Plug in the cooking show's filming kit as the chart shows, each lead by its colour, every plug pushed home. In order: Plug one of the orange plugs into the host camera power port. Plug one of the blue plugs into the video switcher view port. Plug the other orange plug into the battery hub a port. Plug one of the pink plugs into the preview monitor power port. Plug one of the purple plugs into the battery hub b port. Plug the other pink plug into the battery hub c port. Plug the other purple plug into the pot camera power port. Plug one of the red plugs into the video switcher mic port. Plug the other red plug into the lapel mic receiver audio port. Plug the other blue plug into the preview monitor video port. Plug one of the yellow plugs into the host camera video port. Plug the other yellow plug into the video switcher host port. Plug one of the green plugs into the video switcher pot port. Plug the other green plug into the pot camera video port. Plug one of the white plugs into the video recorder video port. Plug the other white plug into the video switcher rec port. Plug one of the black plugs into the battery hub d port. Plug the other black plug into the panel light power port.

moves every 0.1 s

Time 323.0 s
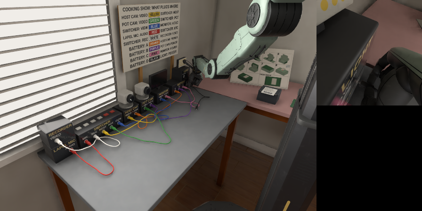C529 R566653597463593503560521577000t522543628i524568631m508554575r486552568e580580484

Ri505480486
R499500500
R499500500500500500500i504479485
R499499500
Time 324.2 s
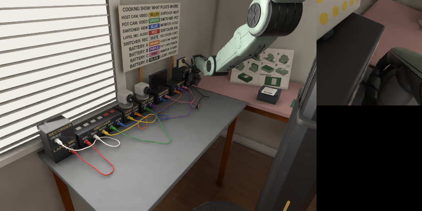C529 R565653598464593503560521577000t521543628i525568631m508554575r486552568e579577487

hold
R495497504
R497498502
hold
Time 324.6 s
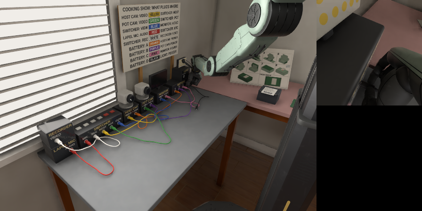C529 R565653598464593503560521577000t521543628i525568631m508554575r486552568e579578486

hold
hold
R497499501t505515492i503484489
R498500501t502505498i501494497
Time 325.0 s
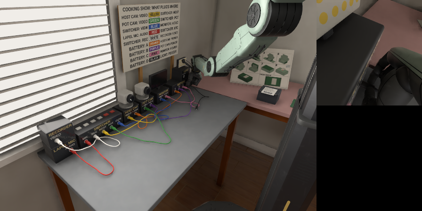C529 R565653598464593503560521577000t521543628i525568631m508554575r486552568e579578486

R499500500t500499500i500501500
hold
Rt500499500i500501500
R500499500t500499500i500501500
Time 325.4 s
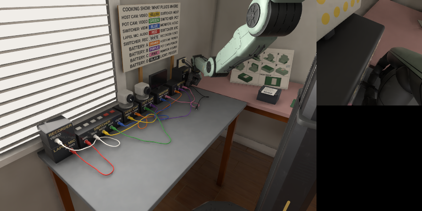C529 R564653598463593503560521577001t521542628i525570631m508554575r486552568e579578486

R501493499t500497500i500503500
R503486497500498500500t500493500i499508499m500499504r500499503
R507480494501491500500t501494500i499506499m500498508r500499506
R511478489502484500500t501497501i499504500m500499510r500499506
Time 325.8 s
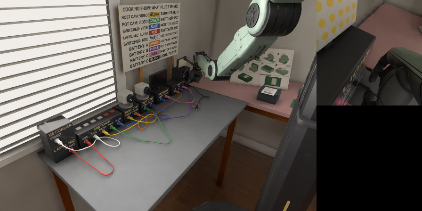C529 R567646596464593501553520583010t521536628i524577630m508552581r486550572e581582483

R511483480502478501500m500499508r500499507
R508490473502474502500m500500506r500499506
R505496469503471502500m500500504r500498505
R503500468503471502500
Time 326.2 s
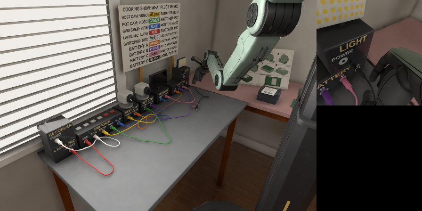C529 R570642584464593491516516598010t522536629i524577631m508552589r486549579e588591474

R502502468502471503500
R501502468502471504500
R501501468502471504500
R501501467502471504500
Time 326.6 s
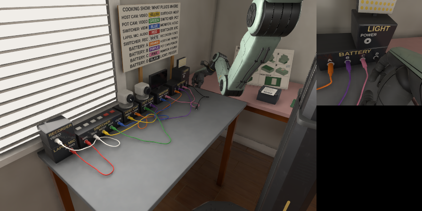C529 R571643569467592479472511595010t522536629i524577631m508552589r486548579e594596468

R501501468501471504500
R500502468501471505500
R500502468500471505500
R500502467500471505500
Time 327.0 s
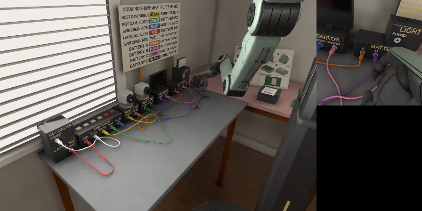C529 R571644554473591468433506574010t522536629i524577631m508552589r486548579e597596468

R500501468500471505500
R500502468499472504500
R499503471498474504500
R498506475498477504500
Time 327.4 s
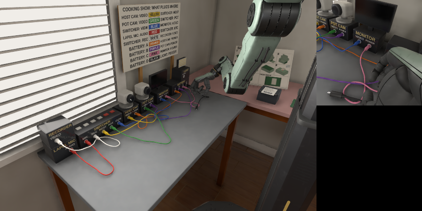C529 R572645540483590459409501541010t522536629i524577631m508552589r486548579e598594470

R498507482498483503500
R498506488498489501500
R498503493499494501500
R499501497
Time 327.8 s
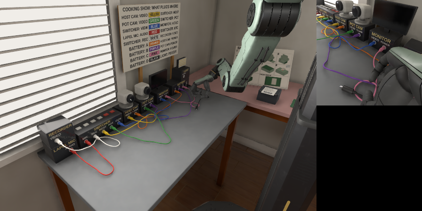C529 R571647535487589455404500527010t522536629i524577631m508552589r486548579e597592472

hold
hold
R497504492500501500500
R494509483500502502500
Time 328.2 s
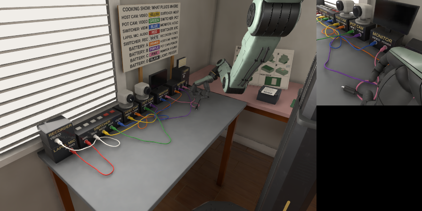C529 R570648533486588455404499528010t522536629i524577631m508552589r486548579e597594470

R493516476500503503500
R493519476500503503500
R495518482500502502500
R497516491
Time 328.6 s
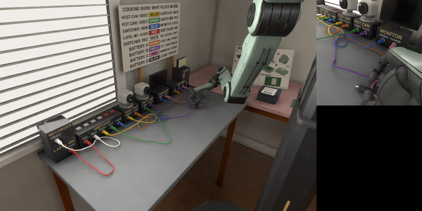C529 R567656524481588456405496532010t522536629i524577631m508552589r486548579e596601460

R498513496
R499509497
R500505498
hold
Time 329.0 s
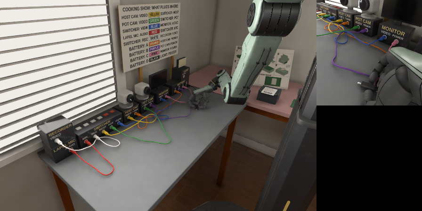C529 R567659523481588456405496532009t522536628i524577631m508552589r486548579e596602459

hold
Rt500499500
R499501499t500500501i500498500
Rt500504500i500495500
hold
Ri501495500
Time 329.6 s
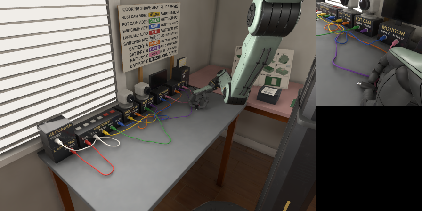C529 R567659523481588456405496532005t523539628i524574631m508552589r486548579e596602459

Ri501495500
Ri501495500
Rt499501501i500495500
Rt500502499i500496498
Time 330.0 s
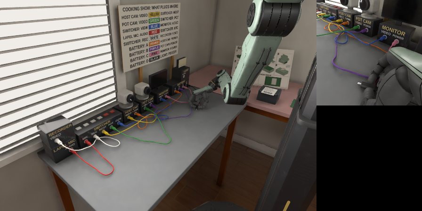C529 R567659523481588456405496532002t523540628i524570631m508552589r486548579e596602459

Rt501511495i502488493m500500497r500501497
Rt502520489i504480487m500500496r500500496
Rt502521489i504480488
Rt502516492i503484491m500500496r500500497
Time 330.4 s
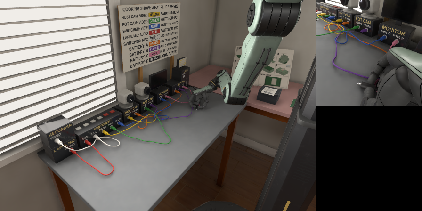C529 R567659523481588456405496532000t522542628i525568630m508552586r486548576e596602459

Rt501512495i502488494m500500496r500500497
Rt502514493i502486492m500500496r500500497
Rt501512495i501488494m500500496r500501497
Rt501514493i501486492m500500496r500501497
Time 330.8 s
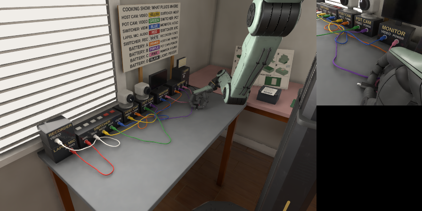C529 R567659523481588456405496532000t522542628i525567631m508552581r486549572e596602459

R500500500t502516492i502484491r500501497
R500495500501501500500t503519490i504482489m500501497r500501497
R500488500501503500500t502518490r500501497
R501481500500509500500t502514493i502486492m500501497
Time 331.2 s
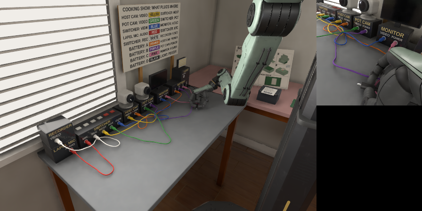C529 R567657523481588458406496534000t522542628i525567631m508553577r486550568e596603457

R501476502499515499500t501511495i502489494m500501498r500501498
R502474510498521498500t502512494i503488493r500502499
R503475520498526498500t502515493i503485492m500501500
R504479528499528498500t503517491i503483490
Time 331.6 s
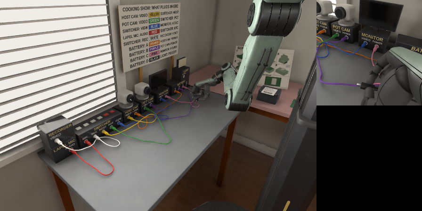C529 R568645528471588464421499561000t522542629i527567631m508554575r486552567e596606450

R504484531499529498500t503519489i502481488
R505486533499529498500t504521488i504480486
R505485533499529498500t504523487i505478485
R507485533498529498500
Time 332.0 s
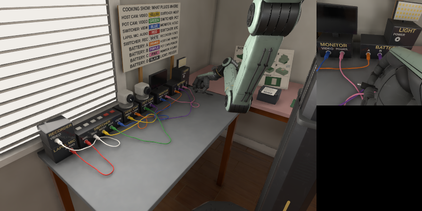C529 R569638543460589477456503590000t522542629i524567631m508554575r486552567e595607448

R508485533498529498500
R506485533499529498500
R504485534499529499500
R502486535499529499500
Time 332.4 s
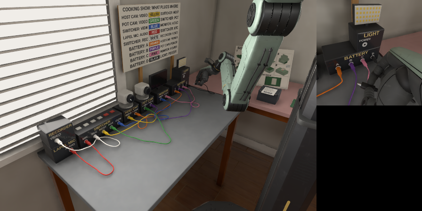C529 R572632559455589493499507600000t522542629i524567631m508554575r486552567e593606451

R500487535499529499500
R497490536499529499500
R494495535499529500500
R491505528499526500500
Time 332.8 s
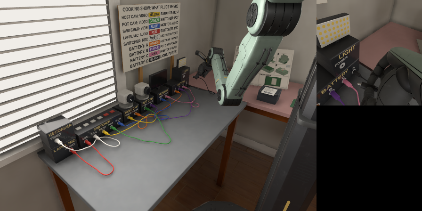C529 R571627576455589511542510590000t522542629i524567631m508554575r486552567e588602458

R488515520499522499500
R487516513499516499500
R488511509500509499500
R493506505500504499500
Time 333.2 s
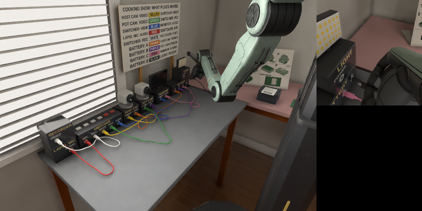C529 R566633583459589520563511577000t522542629i524567631m508554575r486552567e582600462

Rt503521488i505479486
Rt502517491i504483489m500500499
Rt502513494i503486492r500500499
R498500501t501511495i502489493
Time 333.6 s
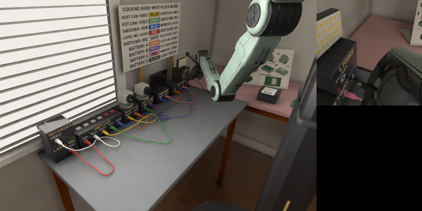C529 R566633583460589521564511576000t522542629i524567631m508554574r486552567e582600462

R490499508498502497500
R482498514495504494500m500500501r500500501
R484497512496503495500t502512494i503487493
R490498507
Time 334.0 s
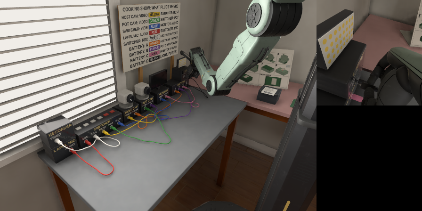C529 R560633587466592518567511573000t522542629i525567631m508554575r486552567e577595469

R496499503t502515493i503485491
R498499502t501511494i499489493
R497499502
R496500502t502511495
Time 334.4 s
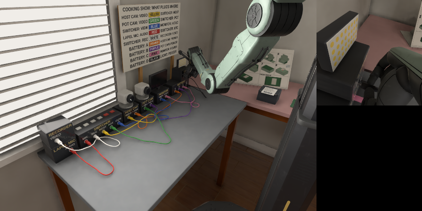C529 R559633589466592518567511573000t522542629i524567631m508554575r486552567e576594470

hold
Rt502513494i503486492
Rt502516492i503484490
Rt503518491i504482489
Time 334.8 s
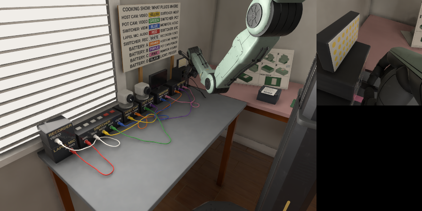C529 R558633589466592518567511573000t522542629i525567631m508554575r486552567e576593470

Rt503520489i504480487
Rt503522488i503478485
Rt504523487i505477484
hold
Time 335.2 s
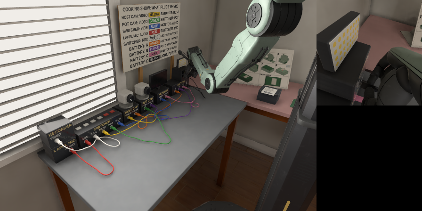C529 R558633589466592518567511573000t522543629i525567632m508554575r486552567e576593470

hold
hold
hold
R497499502
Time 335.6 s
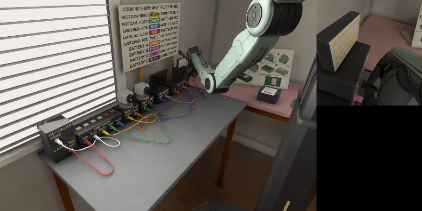C529 R558633589466592518567511573000t522543629i525567632m508554575r486552567e576593470

R495498504
R494498505
R492498506
R491498506
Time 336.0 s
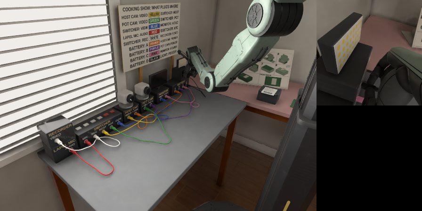C529 R557633590466592518568511573000t521543629i524568632m508554575r486552567e575592472

R491498506
R493497505
hold
R495498503
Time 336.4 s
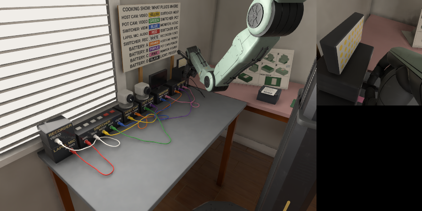C529 R557633590466592518568511573000t520543629i524568632m508554575r486552567e575592472

R497498502
hold
R497498502
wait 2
R497499501t502512494i502488493
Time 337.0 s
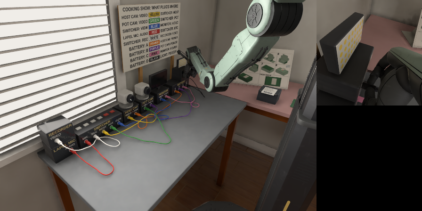C529 R557633590466592518568511573000t520543629i524568632m508554575r486552567e575592472

R499500500t500501500i500499500
Rt500499500i500501500
Rt500499500
Rt500499500i500501500
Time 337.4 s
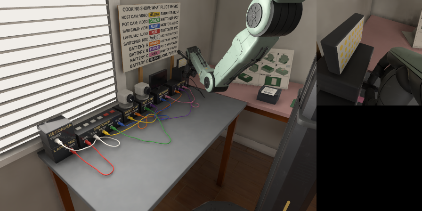C529 R557633590466592518567511573002t520541629i524570632m508554575r486552567e575592472

R500499499t500498500
R501494498t501495499i500504499m500500501r500500501
R503487498t501492500i499509498m500499506r500498505
R507480494500498499500t501495500m500497509r500496508
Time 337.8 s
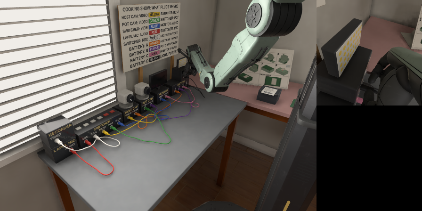C529 R557629590466592518567510574010t521535628i524576631m508554579r486551570e575592471

R512476488499497498500t501498500i499504499m500498509r500497508
R515477476497495498500t501501500m500500507r500499506
R514481465495494497500i500499500m500501505r500500505
R503490458495493496500i500499500m500500504
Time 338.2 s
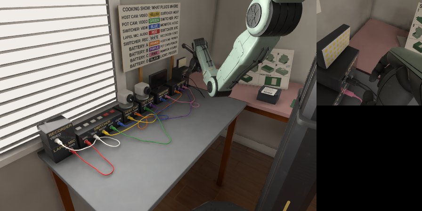C529 R564619577469594512562511578011t522535629i523578630m508553588r486549578e578596467

R488498456495491497500m500500502
R478504456494490497500
R472506458494490497500
R470506460495491497500
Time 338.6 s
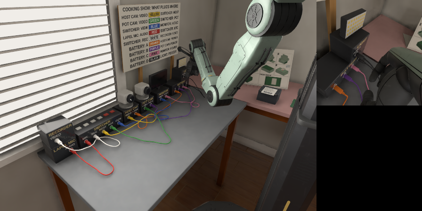C529 R554621557473596501551513585010t522536629i523578630m508552589r486549579e577603456

R470506460495491496500
R469507459495490496500
R469507460495490496500
R469506460495491496500
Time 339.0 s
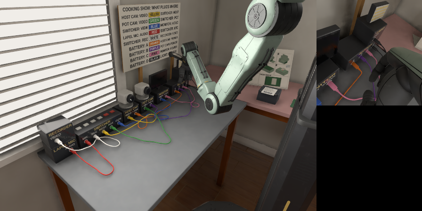C529 R541624539480598492540515591010t522536629i523578630m508552589r486549579e573607447

R468506460495491496500
R468507460496490496500
R468506459496490497500
R469506459496491496500
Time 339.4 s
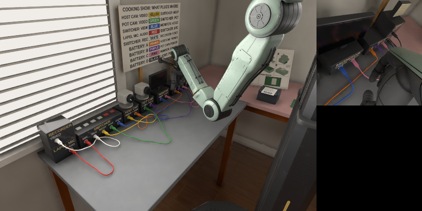C529 R527626521487598485527518594010t522536629i523578630m508552589r486549579e570610438

R470506461496491496500
R473506464497492496500
R477505469497493497500
R482504478498495498500
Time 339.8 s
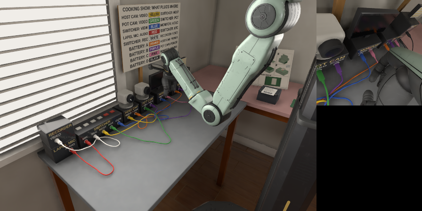C529 R517629505495598481518520596010t522536629i523578630m508552589r486549579e567611432

R489503486499497499500
R495501493
hold
R500500500499500500500
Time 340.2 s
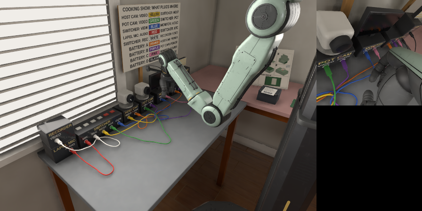C529 R515629503496598480516520597010t522536629i523578630m508552589r486549579e567611430

hold
hold
R499503501501502502500
R498506502501506504500
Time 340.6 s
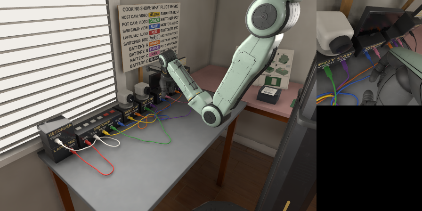C529 R514630503494598480518520596010t522536629i523578630m508552589r486549579e567611430

R498508503501509506500
R497510505503512508500
R497511505504514509500
R497511505504515510500
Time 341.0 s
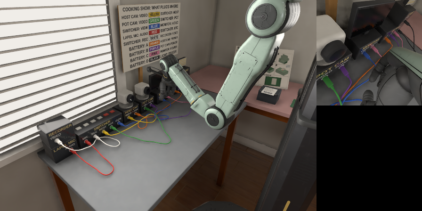C529 R512635505479597487534520592010t522536629i523578630m508552589r486549579e570612427

R496512505504515511500
R496512505504515510500
R495512505505515509500
R494511506506514509500
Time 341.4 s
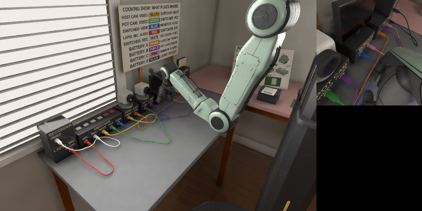C529 R509640508463593500552521583010t522536629i523578630m508552589r486549579e573614423

R494512506505513509500
R494511507504512508500
R493510507504508505500
R493508507503504502500
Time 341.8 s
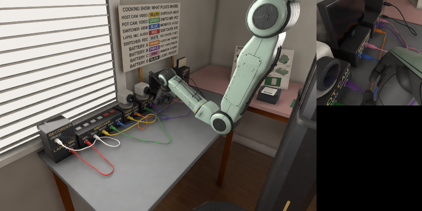C529 R506644512455588512561521576010t522536629i523578630m508552589r486549579e575614421

R495505504
hold
hold
hold
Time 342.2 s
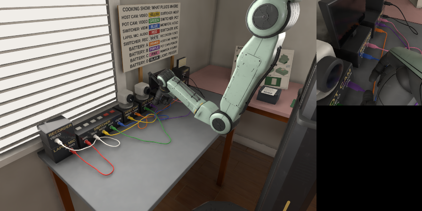C529 R505645513454588513562521576010t522536629i523578630m508552589r486549579e574614421

R497508503
R494515505
R494515505
R496513504
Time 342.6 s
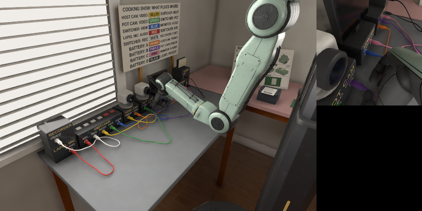C529 R503651515454588513562521576010t522536629i523578630m508552589r486549579e573614422

R498510502
R499508501
R499505501
hold
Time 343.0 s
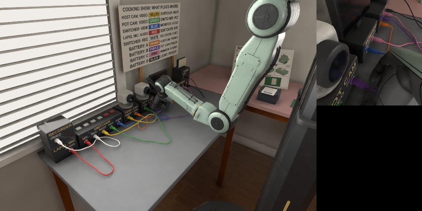C529 R502654515454588513562521576010t522536629i523578630m508552589r486549579e573614423

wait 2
Rt500502500i500497500
Rt500504500i500495500
hold
Ri500495500
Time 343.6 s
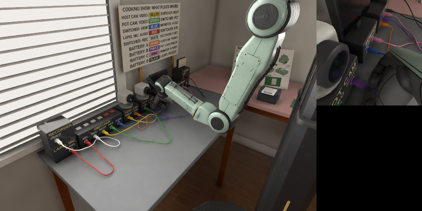C529 R502654515454588513562521576005t522539629i524574631m508552589r486549579e573614423

Ri500495500
Rt500501500i500495500
Rt500502500i500495500
Rt500504500i500495500
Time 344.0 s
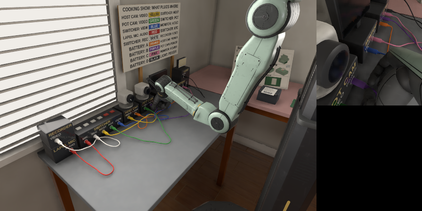C529 R502654515454588513562521576001t522540629i524568631m508552589r486549579e573614423

Rt500504500i501495500
Rt500504500i500495500
Rt501499500i501495499
Rt502508496i502492495m500500499r500500499
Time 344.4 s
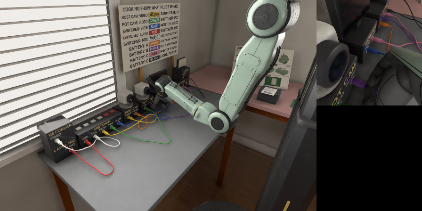C529 R502654515454588513562521576000t522543629i525564632m508552589r486549579e573614423

Rt502513493i503488492m500500496r500500496
Rt501511495i501491495
Rt501511495i502491494m500500496r500500496
Ri502490494m500500497r500501497
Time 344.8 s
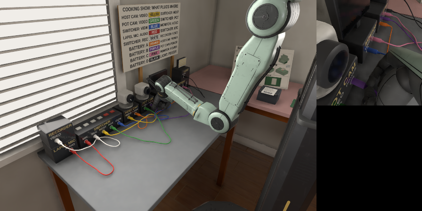C529 R502654515454588513562521576000t522544629i525563631m508553585r486549575e573614423

Rt501512494m500500497
Rt502512494i503489493r500501498
R498499501
R497498502t502513493i503488492m500500498
